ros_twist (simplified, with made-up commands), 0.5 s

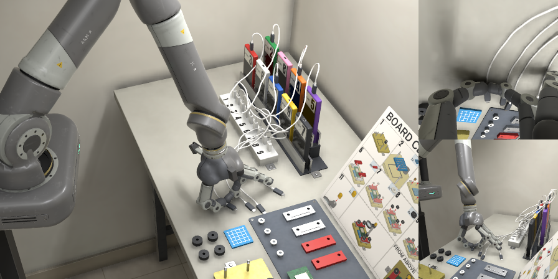R 510 110 4, 16 -5 -99, 83 55 10, 0, tips 0 -13 157, 30 120 161, 0 7 160, -30 122 159. Base. Camera 361 -1024 1251, 7 74 -67, 100 -9 1

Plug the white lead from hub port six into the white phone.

twist: {linear: {x: 0.000, y: 0.000, z: 0.000}, angular: {x: 0.00, y: 0.00, z: 0.00}}
gripper: {position: 0.000}
thumb: {thumb_x: 0.000, thumb_y: 0.012, thumb_z: -0.010}
index: {index_x: 0.000, index_y: -0.001, index_z: 0.000}
middle: {middle_x: 0.000, middle_y: -0.017, middle_z: -0.017}
ring: {ring_x: 0.000, ring_y: 0.009, ring_z: -0.009}
cmd_vel: {linear: {x: 0.000, y: 0.000}, angular: {z: 0.000}}
